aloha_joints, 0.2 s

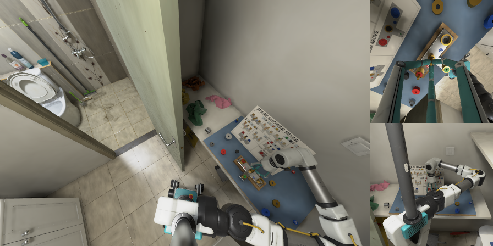R joints 93 102 -80 122 -85 98 62, 307 -433 976, 0 0 -100, -75 66 0, 4, tips 0 -8 199, 7 4 199, -8 4 199. Torso joints 322. Base. Camera 90 -1 1832, 50 8 -86, 15 -99 -1
[1.631, 1.773, -1.400, 2.137, -1.484, 1.718, 1.091, 0.02, 0.000, -0.008, 0.199, 0.007, 0.004, 0.199, -0.008, 0.004, 0.199, 0.322, 0.000, 0.000, 0.000]

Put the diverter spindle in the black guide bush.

[1.621, 1.777, -1.412, 2.142, -1.493, 1.699, 1.091, 0.00, 0.000, 0.000, 0.196, -0.006, -0.003, 0.194, 0.004, -0.003, 0.194, 0.322, 0.000, 0.000, 0.000]
